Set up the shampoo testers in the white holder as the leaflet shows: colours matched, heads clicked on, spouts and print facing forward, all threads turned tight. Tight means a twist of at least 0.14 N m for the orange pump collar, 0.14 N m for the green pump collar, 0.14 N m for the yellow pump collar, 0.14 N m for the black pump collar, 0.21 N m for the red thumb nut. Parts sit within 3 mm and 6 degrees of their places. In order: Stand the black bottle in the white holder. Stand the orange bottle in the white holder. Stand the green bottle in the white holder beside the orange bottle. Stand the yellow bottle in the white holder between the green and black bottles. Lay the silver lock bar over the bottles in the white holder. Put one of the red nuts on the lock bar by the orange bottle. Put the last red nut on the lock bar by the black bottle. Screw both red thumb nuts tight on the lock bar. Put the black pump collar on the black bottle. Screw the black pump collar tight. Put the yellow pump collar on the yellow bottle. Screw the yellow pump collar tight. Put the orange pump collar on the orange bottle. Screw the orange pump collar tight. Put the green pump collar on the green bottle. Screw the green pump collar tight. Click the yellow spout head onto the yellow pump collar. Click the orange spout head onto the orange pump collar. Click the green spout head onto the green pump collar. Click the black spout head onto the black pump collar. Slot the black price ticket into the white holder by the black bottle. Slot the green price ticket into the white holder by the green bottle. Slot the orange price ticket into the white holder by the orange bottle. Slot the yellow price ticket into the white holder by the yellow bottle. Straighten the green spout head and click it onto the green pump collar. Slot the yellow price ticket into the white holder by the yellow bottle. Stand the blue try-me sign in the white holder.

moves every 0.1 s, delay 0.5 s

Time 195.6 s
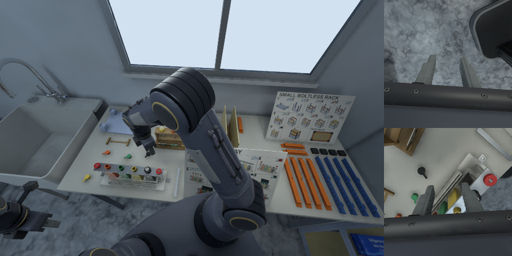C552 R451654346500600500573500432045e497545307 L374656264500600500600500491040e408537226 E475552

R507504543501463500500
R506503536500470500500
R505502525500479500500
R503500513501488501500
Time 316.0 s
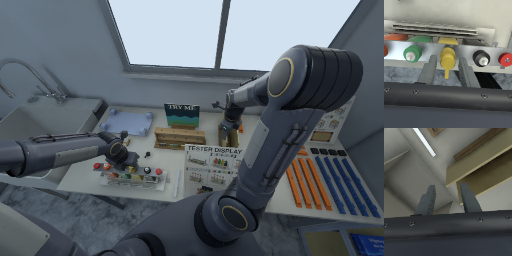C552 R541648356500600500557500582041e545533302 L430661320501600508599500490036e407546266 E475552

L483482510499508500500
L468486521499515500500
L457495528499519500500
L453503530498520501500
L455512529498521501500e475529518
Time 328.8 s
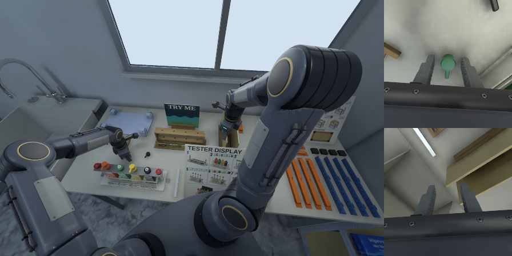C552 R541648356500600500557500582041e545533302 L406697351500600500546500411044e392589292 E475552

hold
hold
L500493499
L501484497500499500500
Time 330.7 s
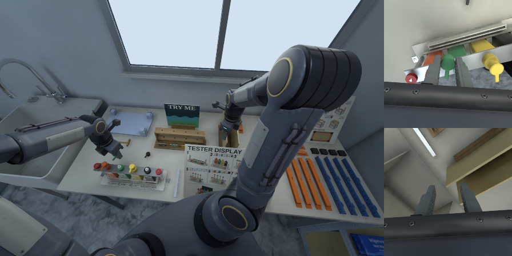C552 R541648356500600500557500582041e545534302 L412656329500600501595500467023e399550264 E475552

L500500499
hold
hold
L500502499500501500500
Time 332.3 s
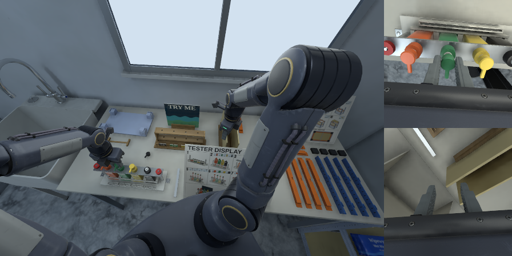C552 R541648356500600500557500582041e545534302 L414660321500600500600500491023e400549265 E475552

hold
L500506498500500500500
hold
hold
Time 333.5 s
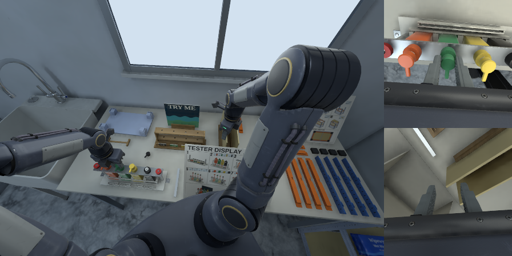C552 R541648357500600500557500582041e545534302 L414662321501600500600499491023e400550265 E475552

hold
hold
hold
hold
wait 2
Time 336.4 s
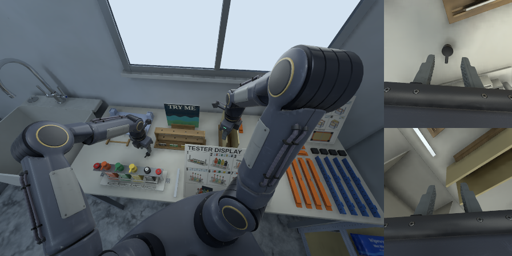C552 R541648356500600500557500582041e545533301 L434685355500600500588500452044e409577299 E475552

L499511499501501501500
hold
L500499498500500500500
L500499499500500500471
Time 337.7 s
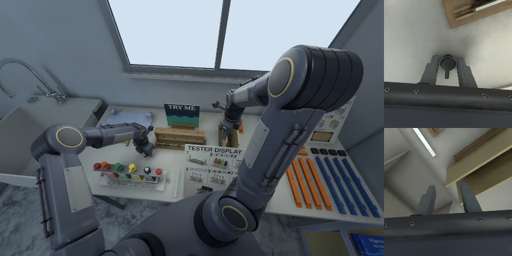C552 R541648356500600500557500582041e545533301 L434697355500600500588500452023e410585303 E475552

L501464496500496500500
L502451493500494500500
L503445491500493500500e496466479
L504444488500492500500
L506448481500490500500
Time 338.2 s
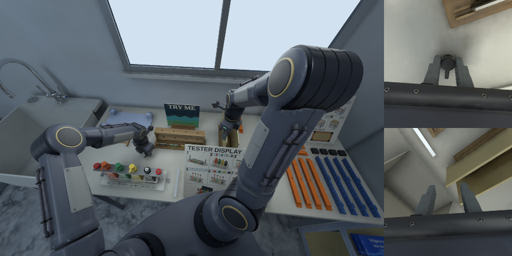C552 R541648356500600500557500582041e545533301 L434695355500600500588500452023e410582302 E475552

L509453472500489500500
L513463462499489500500
L515473454499488500500
L517483449499488500500
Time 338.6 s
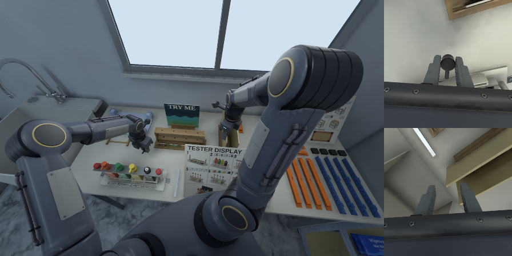C552 R541648356500600500557500582041e545533302 L435673352499600501592501461023e409568293 E475552

L517489448500489499500
L515493457500491499500
L510495468500493500500
L505498483
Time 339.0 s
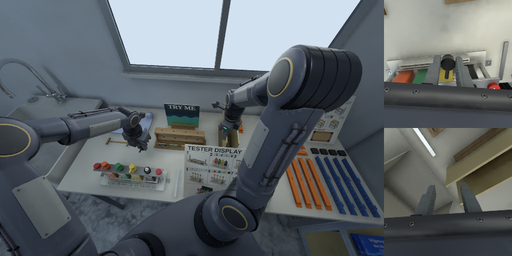C552 R541648356500600500557500582041e545534302 L439658340499600500597501475023e411553280 E475552

L502499494
hold
hold
L500502499
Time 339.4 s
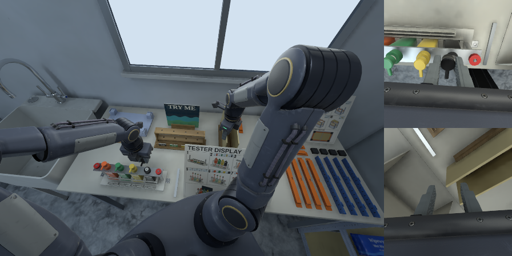C552 R541648357500600500557500582041e544534302 L446653321499600501599501489023e414544269 E475552

L500505498499500499500
L500508498
L500510499
L500511499
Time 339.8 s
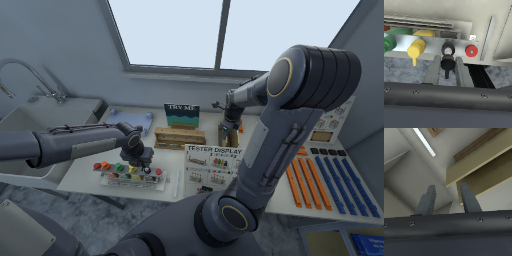C552 R541648357500600500557500582041e544534302 L447653319499600500600501491023e414543269 E475552

L500511499
L500510499
L500508499
L500507499
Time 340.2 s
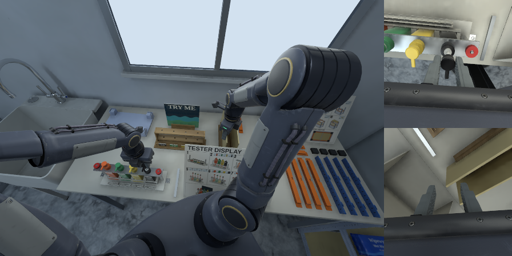C552 R541648356500600500557500582041e545534302 L447656318500600499600500491023e414545271 E475552

L500509498
L500509498
L500509499
hold
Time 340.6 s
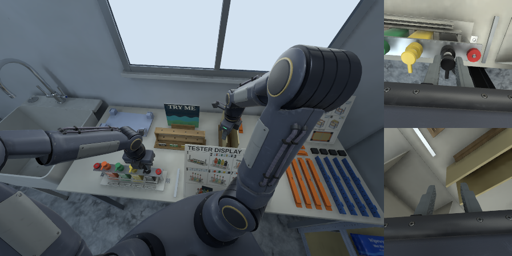C552 R541648356500600500557500582041e544533302 L447660319500600499600500491023e415546274 E475552

hold
hold
L500501498
L500498498
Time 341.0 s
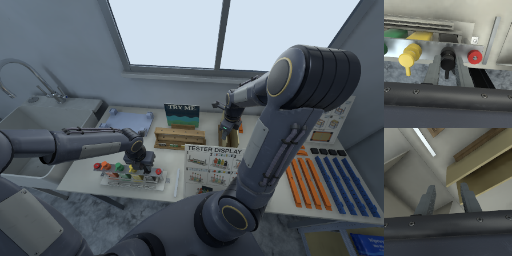C552 R541649357500600500557500582041e544534302 L447662319500600500600500491023e415547275 E475552

L500497498
hold
hold
hold
L500499499
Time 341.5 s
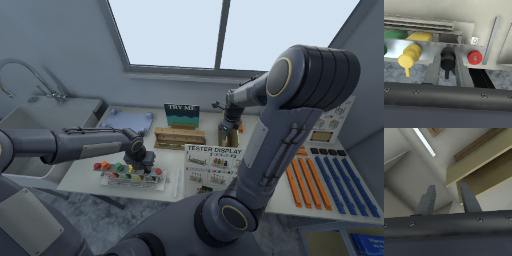C552 R541649357500600500557500582041e544534302 L447662319500600499600500491023e415547275 E475552

hold
hold
hold
hold
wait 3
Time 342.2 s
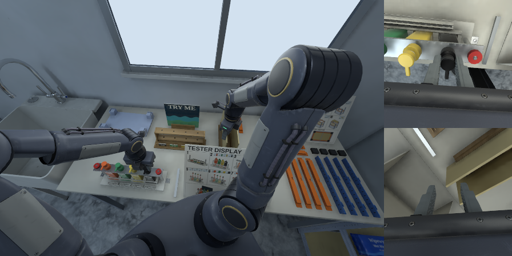C552 R541648356500600500557500582041e545533302 L447662318500600499600500491023e415547275 E475552

L500499499500500500513
hold
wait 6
R489502499499493499514 L500492499
R476504500499485497500 L497485497
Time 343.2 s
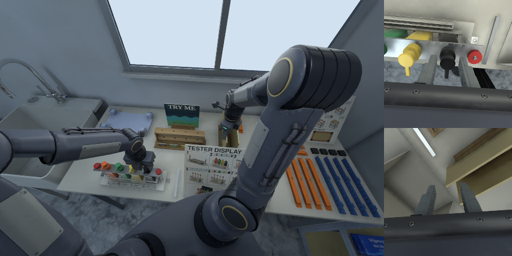C552 R541648356500600500557500582041e544533302 L447662318500600499600500491036e415547275 E475552

R462507501498476495500 L485483489
R452509502498469493500 L472485478
R448510502498466492500 L463488471
R447511502499465492500 L460490469
R448513503500465493500 L458493468
R449515504501465493500 L458495468
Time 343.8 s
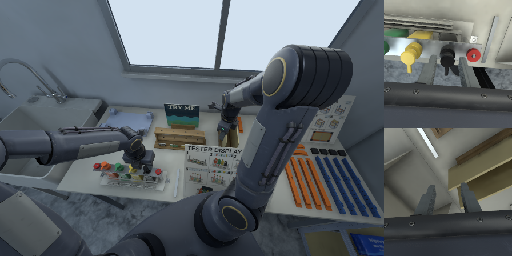C552 R534650357503600499545500589041e538534305 L445658318500600499600500491036e413544269 E475552

R448518505502464493500e453515506 L458496467500500500500
R450519505504465493500 L460497468
R450521505505464493500 L459498468
R450523506505463494500 L459499468
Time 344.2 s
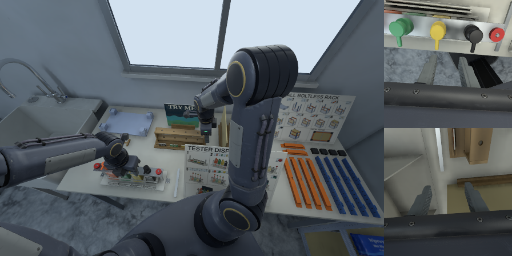C552 R513655358515599500497500600055e523538311 L431653306500600500600500491036e408540252 E475552

R450524507506463495500 L459500469
R450524507507464496500 L459502469
R448524506508463497500 L459503468
R450523505508465497500 L459504468500500501500
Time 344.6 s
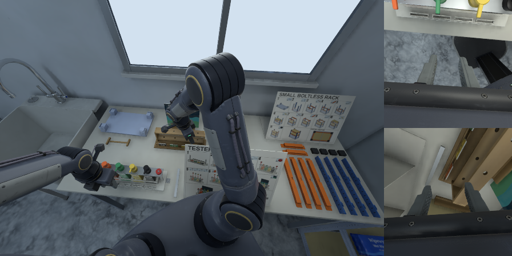C552 R489664361523596516442500581055e503545313 L411652291501600500600499491036e408537237 E475552

R459519504507471498500 L459504468
R471513504505479500500 L461505470
R485506503502488501500 L468504475
L477503482
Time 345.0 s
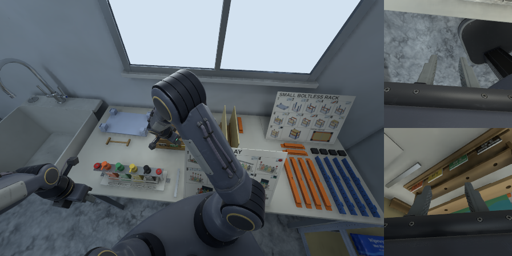C552 R470673363518593533412500547055e487555311 L396653280501600500600499491036e410536228 E475552

R501499500 L489501490
hold
hold
L501499500
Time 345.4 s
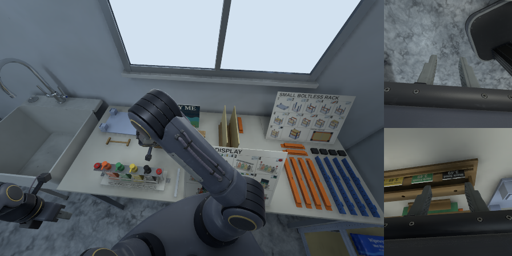C552 R454681365505589545400501510055e478561308 L379655267501600500600499491036e409537226 E475552

R501501500
R502510504501500500500
R502520509
R503525512
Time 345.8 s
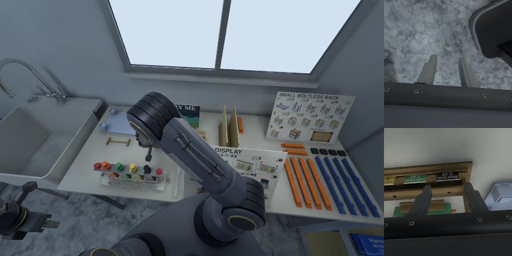C552 R454681365504589545400500508055e478561308 L374656264500600500600500491036e408537226 E475552

R503524512
R502515507
hold
hold
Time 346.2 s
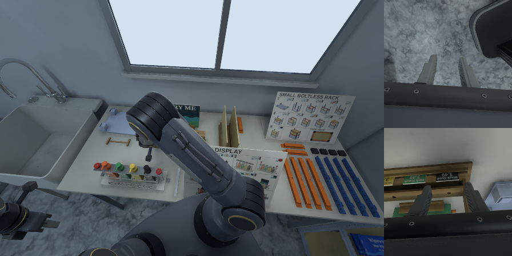C552 R454684366504589546400500508055e475565309 L374656264500600500600500491036e408537226 E475552

R501499499500500500486
hold
hold
hold
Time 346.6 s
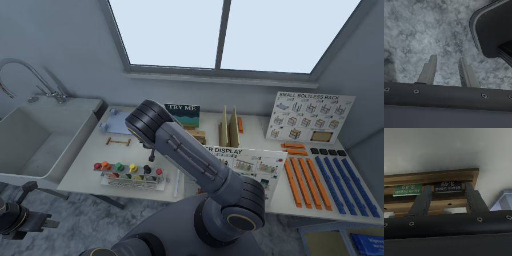C552 R454692370504589546400500509055e473571311 L374656264500600500600500491036e408537226 E475552

hold
hold
R502499500500500500493
R502499500500500500504
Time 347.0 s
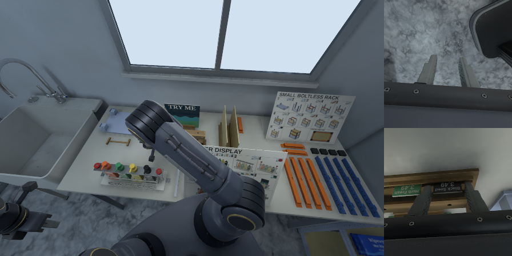C552 R454692370504589546400500509049e473571312 L374656264500600500600500491036e408537226 E475552

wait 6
R501492500
R500483498
R498469492
R497458484e518468485
R496451479
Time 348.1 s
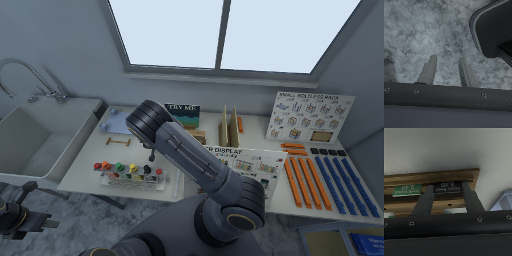C552 R454692370504589546400501509047e473571312 L374656264500600500600500491036e408537226 E475552

R495450476
R494452471
R493458467
R491465461
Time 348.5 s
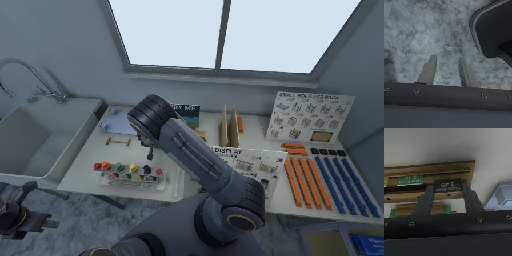C552 R453677366504589546400500508047e478561308 L374656264500600500600500491036e408537226 E475552

R489471455
R487479450
R488486449
R487489448e499494469
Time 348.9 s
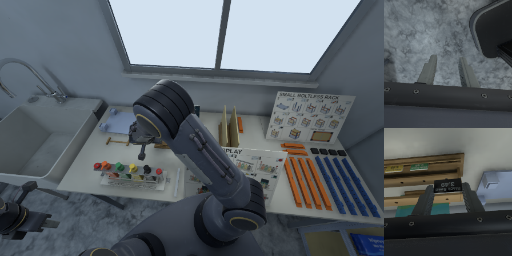C552 R450658354504589546400500508047e489548300 L374655264500600500600500491036e408537226 E475552

R487491448
R487495446
R489502448
R492518458
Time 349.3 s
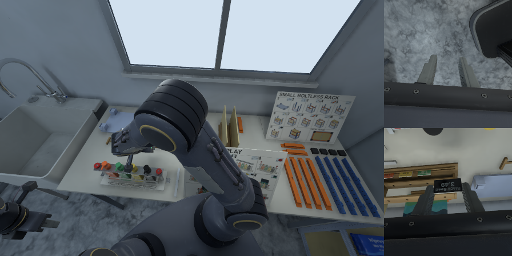C552 R445651335504589546400500508047e492542288 L374655264500600500600500491036e408537226 E475552

R496535470
R502548485
R508551497500500501500
R513551505
